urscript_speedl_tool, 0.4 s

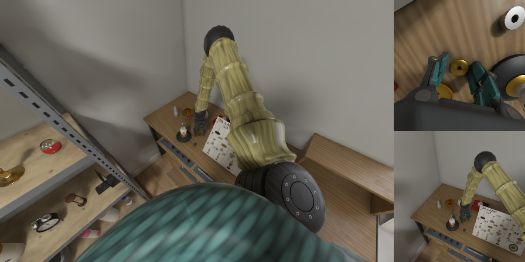R 22 859 707, 0 100 0, -99 0 -16, 54. Base. Head -39 50. Camera 879, 0 76 65, 100 0 0

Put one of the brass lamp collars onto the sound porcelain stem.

speedl(in_tool([0.000, 0.000, 0.002, 0.00, 0.00, 0.00]), a=5)
rq_move(180)
set_base([0.000, 0.000, 0.000])
set_head([0.00, 0.00])
